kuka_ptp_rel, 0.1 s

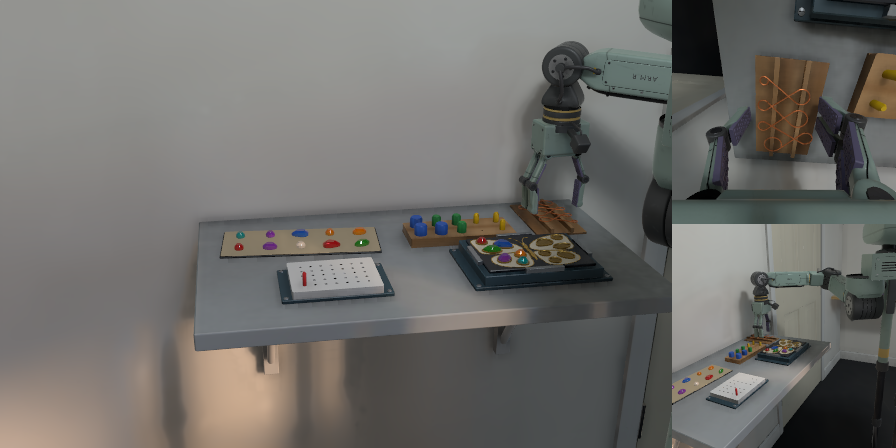R joints 79 99 -83 110 -79 94 -131, 650 -179 42, 0 -1 -100, 29 96 -1, 80. Torso joints 580. Camera -326 804 537, 81 -45 -37, -48 -87 -1

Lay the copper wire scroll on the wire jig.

PTP_REL {A1 0.02, A2 -0.26, A3 -0.39, A4 0.13, A5 -0.37, A6 -0.27, A7 0.03}
